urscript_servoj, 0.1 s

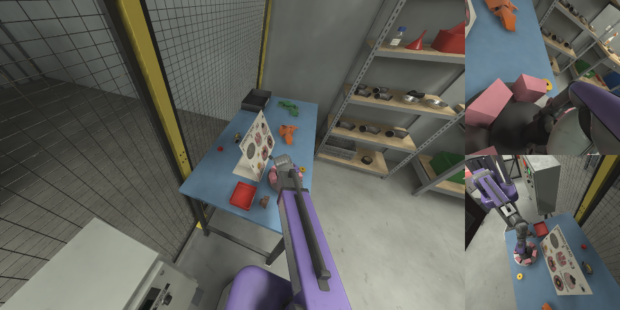R joints -18 83 71 -32 -62 62, 673 117 86, 0 0 -100, 83 -56 0, 28, tips 15 22 122, 24 65 123, 7 66 123, -8 28 64, -17 31 56. Torso joints 706. Base. Camera 31 203 837, 64 26 -72, 38 -92 0
servoj([-0.3077, 1.4454, 0.071, -0.5657, -1.0798, 1.0830])
rq_move(178)
set_thumb([0.015, 0.022, 0.122])
set_index([0.024, 0.065, 0.123])
set_middle([0.007, 0.066, 0.123])
set_ring([-0.008, 0.028, 0.064])
set_little([-0.017, 0.031, 0.056])
set_torso([0.706])
set_base([0.000, 0.000, 0.0000])

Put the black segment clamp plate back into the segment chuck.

servoj([-0.3087, 1.4465, 0.072, -0.5647, -1.0826, 1.0825])
rq_move(171)
set_thumb([0.015, 0.021, 0.122])
set_index([0.024, 0.067, 0.123])
set_middle([0.006, 0.068, 0.123])
set_ring([-0.008, 0.028, 0.063])
set_little([-0.017, 0.031, 0.057])
set_base([0.000, 0.000, -0.0001])
